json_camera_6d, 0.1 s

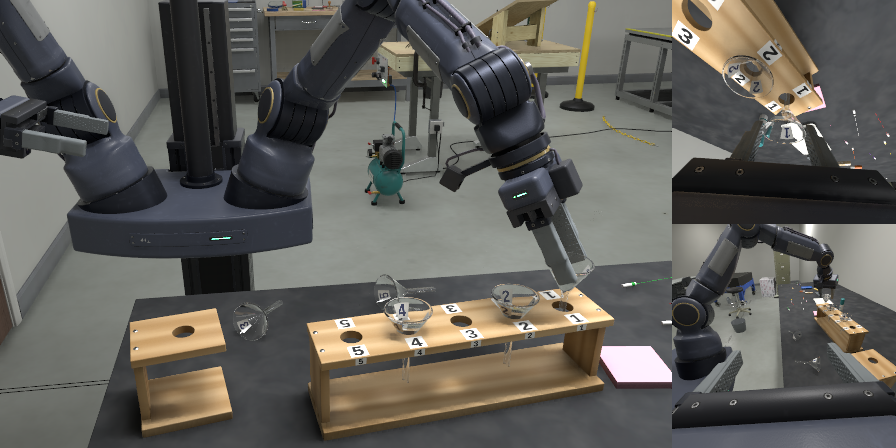R -341 -121 842, 97 17 18, 10 37 -92, 110. L 273 44 713, 44 89 11, 49 -35 80, 53. Camera 485, -1 -92 -40
{"right": {"position": [-0.341, -0.121, 0.842], "rotation": [0.221, -0.913, -0.344, 0.102, 0.372, -0.923], "gripper": 0.110}, "left": {"position": [0.273, 0.044, 0.713], "rotation": [-0.749, 0.295, 0.593, 0.495, -0.347, 0.797], "gripper": 0.053}}

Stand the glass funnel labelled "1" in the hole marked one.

{"right": {"position": [-0.341, -0.121, 0.842], "rotation": [0.221, -0.913, -0.343, 0.102, 0.371, -0.923], "gripper": 0.110}, "left": {"position": [0.272, 0.065, 0.722], "rotation": [-0.749, 0.295, 0.594, 0.495, -0.346, 0.797], "gripper": 0.048}}
